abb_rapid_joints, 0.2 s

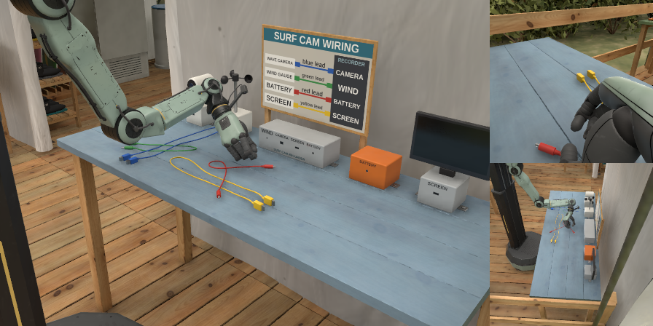R joints -20 20 79 -51 -105 141, 635 -9 844, 51 -30 -81, -51 -86 0, 10, tips 22 35 129, 24 77 130, 8 52 89, -14 48 79. Torso joints 652. Base. Camera -88 -1258 1491, 44 80 -42, 88 -48 0
MoveAbsJ [-19.7,20.1,79.4,-51.0,-105.5,140.9], vmax, fine, tool0;
g_MoveTo 10.2;
Set_thumb [22.4,35.5,128.9];
Set_index [23.5,77.4,130.4];
Set_middle [8.1,52.2,89.3];
Set_ring [-13.6,48.4,79.5];
Set_torso [651.8];
Set_base [0.0,0.0,0.0];

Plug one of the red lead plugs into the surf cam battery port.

MoveAbsJ [-19.2,20.9,78.1,-50.5,-105.5,141.0], vmax, fine, tool0;
g_MoveTo 10.1;
Set_thumb [22.5,35.4,129.2];
Set_index [23.5,77.5,130.3];
Set_middle [8.1,52.2,89.5];
Set_ring [-13.8,48.3,78.7];
Set_base [0.1,0.0,0.0];
